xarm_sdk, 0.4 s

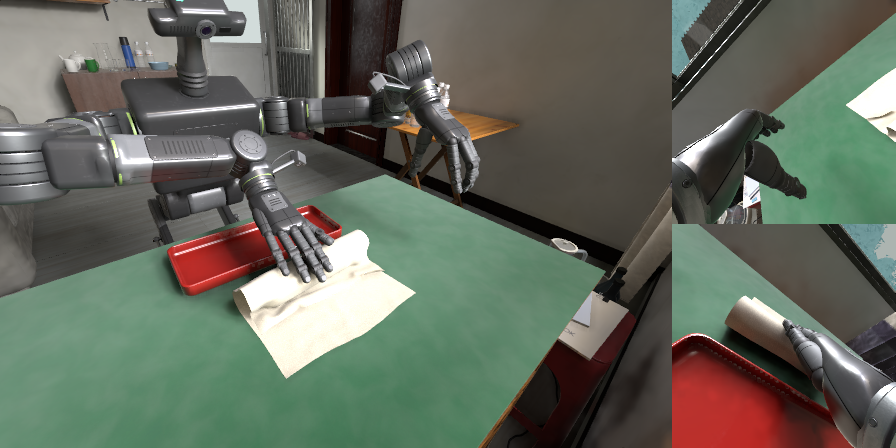R 573 9 7, 23 2 -97, 97 -1 23, 29, tips 57 104 74, 26 142 99, 4 153 102, -18 145 97, -40 124 84. L 647 285 138, 9 0 -100, -100 0 -9, 95, tips 15 8 124, 21 -101 126, 4 -103 126, -13 -103 122, -28 -100 105. Base. Camera 962 -208 368, -67 53 -53, 60 80 3
right.set_servo_cartesian([573.4, 8.9, 7.4, 166.9, -1.1, 89.7])
right.set_gripper_position(258)
right.move_thumb(56.8, 103.7, 74.1)
right.move_index(26.2, 142.2, 98.7)
right.move_middle(4.4, 153.5, 102.2)
right.move_ring(-17.8, 144.8, 97.1)
right.move_little(-39.9, 124.0, 84.1)
left.set_servo_cartesian([647.1, 284.6, 138.4, -175.1, 0.0, -90.0])
left.set_gripper_position(843)
left.move_thumb(15.0, 8.4, 124.2)
left.move_index(20.8, -101.0, 125.8)
left.move_middle(3.9, -102.5, 125.5)
left.move_ring(-12.6, -102.8, 121.6)
left.move_little(-27.7, -100.2, 104.5)
base.move(0.0, 0.0, 0.0)

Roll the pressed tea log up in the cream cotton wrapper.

right.set_servo_cartesian([630.5, 13.8, -6.3, 166.0, -5.8, 88.3])
right.set_gripper_position(253)
right.move_thumb(55.2, 103.9, 74.2)
right.move_index(27.2, 144.1, 96.2)
right.move_middle(4.5, 153.2, 102.2)
right.move_ring(-18.0, 144.6, 96.9)
right.move_little(-40.2, 124.2, 83.0)
left.set_servo_cartesian([647.7, 284.5, 138.2, -175.1, 0.0, -90.1])
left.set_gripper_position(840)
left.move_thumb(15.1, 8.7, 124.4)
left.move_index(20.8, -102.8, 125.9)
left.move_middle(3.9, -102.7, 125.5)
left.move_ring(-12.6, -103.1, 121.6)
left.move_little(-28.0, -101.6, 104.2)
base.move(0.1, 0.0, 0.0)
